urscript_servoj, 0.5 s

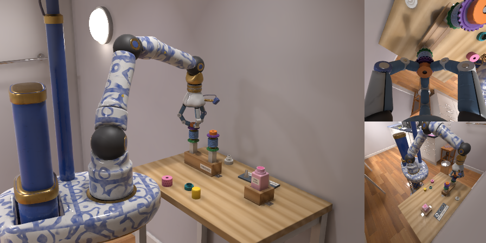R joints -65 35 -44 88 26 67 172, 468 287 167, -1 1 -100, -92 -40 0, 25, tips 0 -22 132, 18 9 132, -18 9 132. Torso joints 514. Base. Camera -187 -1230 725, 35 88 -31, 93 -37 0
servoj([-1.1312, 0.6169, -0.7680, 1.5356, 0.4597, 1.1765, 3.0066])
rq_move(210)
set_thumb([0.000, -0.022, 0.132])
set_index([0.018, 0.009, 0.132])
set_middle([-0.018, 0.009, 0.132])
set_torso([0.514])
set_base([0.000, 0.000, 0.0000])

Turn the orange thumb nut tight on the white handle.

servoj([-1.0734, 0.5941, -0.6719, 1.5319, 0.3926, 1.1588, 2.5784])
rq_move(189)
set_thumb([0.000, -0.028, 0.132])
set_index([0.023, 0.013, 0.132])
set_middle([-0.024, 0.013, 0.132])
